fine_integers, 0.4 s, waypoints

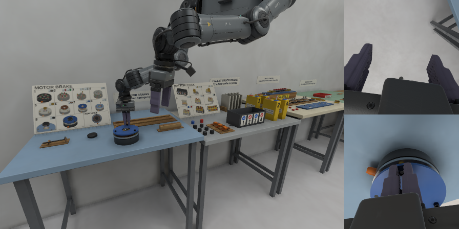R 487 -350 918, 1 0 -100, -73 69 -1, 8. L 587 6 1095, 3 -12 -99, -94 -34 1, 82. Base. Camera 984 382 1238, -74 -60 -31, -63 78 0
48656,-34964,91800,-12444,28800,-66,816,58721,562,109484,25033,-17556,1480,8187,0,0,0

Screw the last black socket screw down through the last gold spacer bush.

48804,-34972,91708,1589,31336,18,619,58753,538,109509,25057,-17514,1505,8187,-5,-18,-4
